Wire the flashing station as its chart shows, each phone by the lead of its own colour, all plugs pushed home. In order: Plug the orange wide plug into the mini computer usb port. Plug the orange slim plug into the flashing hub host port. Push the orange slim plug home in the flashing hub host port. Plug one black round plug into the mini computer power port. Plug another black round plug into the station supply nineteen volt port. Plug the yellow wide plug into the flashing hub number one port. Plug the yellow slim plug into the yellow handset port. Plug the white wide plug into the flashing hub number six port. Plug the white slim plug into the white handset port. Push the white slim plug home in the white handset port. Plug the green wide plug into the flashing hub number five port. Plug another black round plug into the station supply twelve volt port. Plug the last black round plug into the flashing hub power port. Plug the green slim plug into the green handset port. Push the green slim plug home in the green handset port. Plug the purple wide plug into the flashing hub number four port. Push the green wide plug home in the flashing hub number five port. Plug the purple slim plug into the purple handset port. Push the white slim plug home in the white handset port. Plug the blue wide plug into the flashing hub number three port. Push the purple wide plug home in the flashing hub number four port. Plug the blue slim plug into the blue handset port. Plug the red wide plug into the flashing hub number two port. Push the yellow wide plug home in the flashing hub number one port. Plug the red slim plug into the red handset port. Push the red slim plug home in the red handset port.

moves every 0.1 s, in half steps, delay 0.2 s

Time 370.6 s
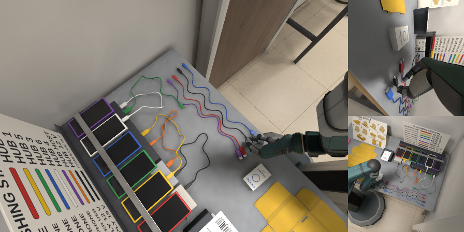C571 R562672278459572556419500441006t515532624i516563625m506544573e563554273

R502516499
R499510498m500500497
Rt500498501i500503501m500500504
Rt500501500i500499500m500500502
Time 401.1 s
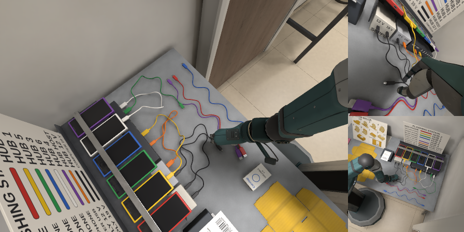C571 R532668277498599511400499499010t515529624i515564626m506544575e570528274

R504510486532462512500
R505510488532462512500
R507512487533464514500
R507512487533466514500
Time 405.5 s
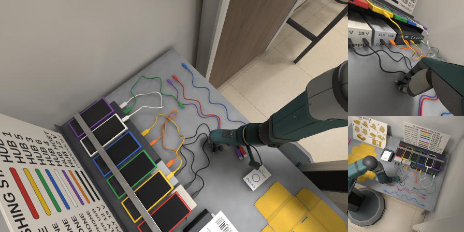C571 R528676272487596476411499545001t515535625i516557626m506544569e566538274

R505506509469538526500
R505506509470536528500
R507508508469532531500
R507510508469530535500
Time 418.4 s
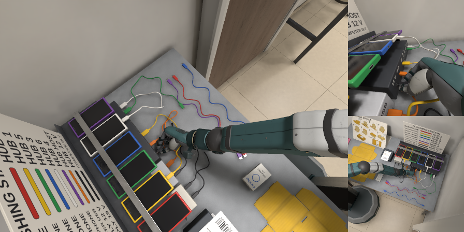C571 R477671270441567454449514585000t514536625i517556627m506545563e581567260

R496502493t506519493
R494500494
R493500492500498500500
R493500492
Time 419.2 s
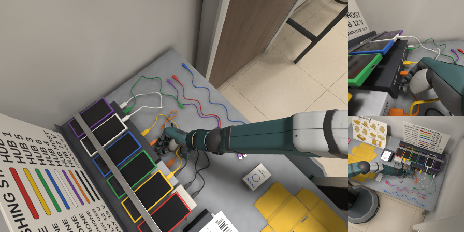C571 R477670269442567454449514585000t514537624i516556627m506545563e581567260

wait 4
Rt507526489i506472487
Rt508531486i507467483
R492502490t507531485
R491502487
R490500485500498500500
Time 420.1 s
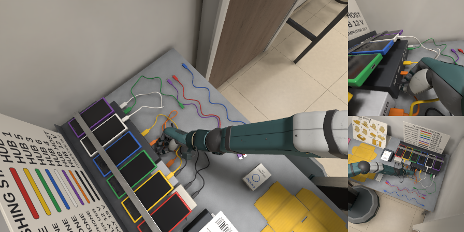C571 R477670269442567454449514585000t515537624i516556627m506545563e581567260

R488500486
R487500484501498502500
R487502484
R488500486500498500500t509529487
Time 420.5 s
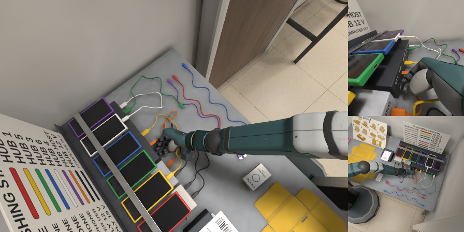C571 R476670268442567453448514584000t513539624i516557627m506545563e580567259

R487500484
R487502484t505529486i507465482
R487502484501498502500
R488502486
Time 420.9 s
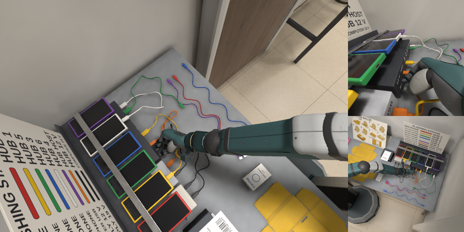C571 R476670268442567453448514584000t513539624i516557627m506545563e580568259

hold
hold
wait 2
R492500489
R496498493
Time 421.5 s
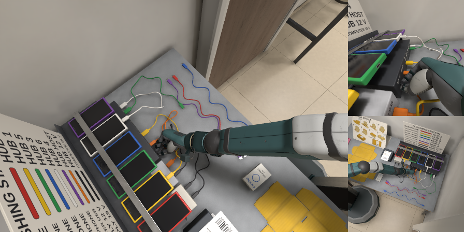C571 R476670267442567453448514584000t511539623i516558627m506545563e580568259

R500498496500500500500
R503498496
R503496496
R503496496t505522491i505472488
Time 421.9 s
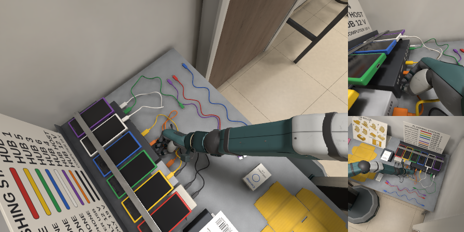C571 R476670268442567453448514584000t512539623i516558627m506545563e580567259

R501498497t501508497i501490497
Rt500499500i500501500
Rt500497500i500503500
Rt500495500i500504499
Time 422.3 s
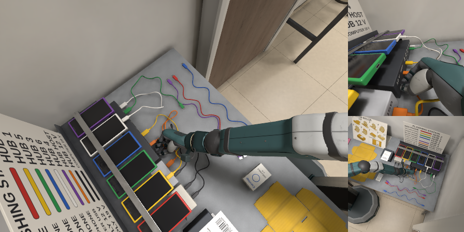C571 R476670268442567453448514584000t512538624i515559627m506545563e580567259

Rt502493500i500505498m500498503
Rt502495501i499503498m500499504
R500500500t503498501i500501499m500500506
R499500498i500498500m500500504
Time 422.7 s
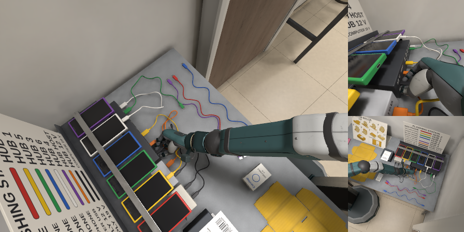C571 R476670267442567453448514584005t512533623i516563626m506544564e580567259

R499498498t503499501m500498505
R502488499t504499500m500498504
R506474506t503504500i500495500m500500505
R513458511501502502500i500498500
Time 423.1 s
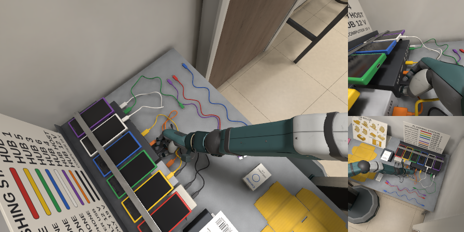C571 R476670267442567453448514584005t513533624i516563625m506544569e580567259

R522450515i500499500
R530440518508498498500t500504500i500502500
R537430518517490493500t500503500
R546424513529480491500t500503500
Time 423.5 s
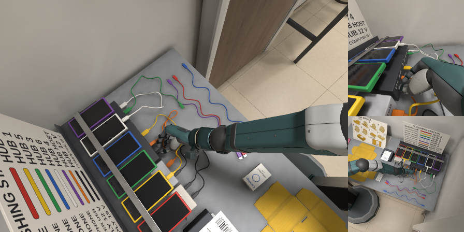C571 R479661270441567455449512585000t516537624i516561626m506544574e580557260

R552422508540470490500t500504500
R551426502547464486500
R544434497547460486500t500504500
R531450485545458487500t500506498i501491498m500500499
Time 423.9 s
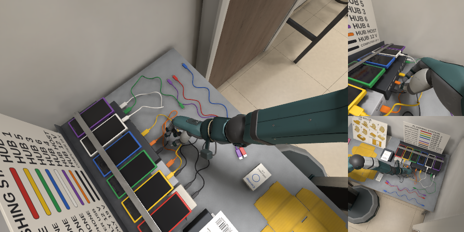C571 R489646273452579463436498577000t516540624i516562626m506544574e584538261

R517466472545458487500t499501500i500495500m499500500
R505482463543456488500i500495500
R500492459542456489500i500497501m500500501
R504496461542456489500i501495500
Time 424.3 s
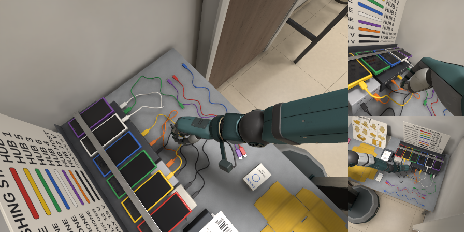C571 R496638270468593479416483552000t515544624i516557625m506544574e589524260

R509498466540456490500t500501500i501494499
R517500472541458491500t501512496i502487495m500500498
R523500476541456491500t502516494i503484493m500500497
R527498478541456491500t501508498i501494498
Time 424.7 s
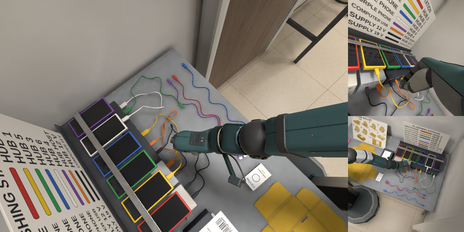C571 R497637265478598497405480523000t515542625i516554626m506544575e589522256

R530500479541456491500t501504498i501498499m500500497
R531502481542456493500i500498499m500500497
R531502481542456493500t500503498m500500497
R531502481542456493500t500503499m500500497
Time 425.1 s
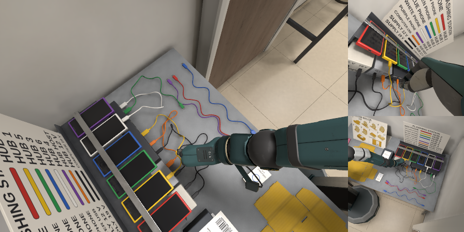C571 R503637261481595523403485482000t515543624i517554626m506544571e591519252

R529502482537460493500
R518500490525474495500m500500499
R507500496i500497499
hold
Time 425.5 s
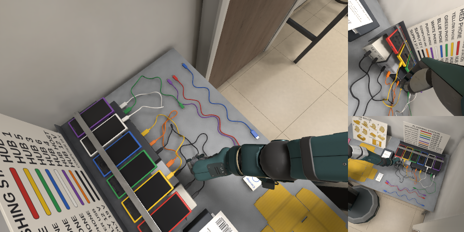C571 R509637258475587542412498452000t515542624i517554625m506544568e592516250

hold
hold
B505500500
R501500502500500500500 B515500500
R499502503 B527500500
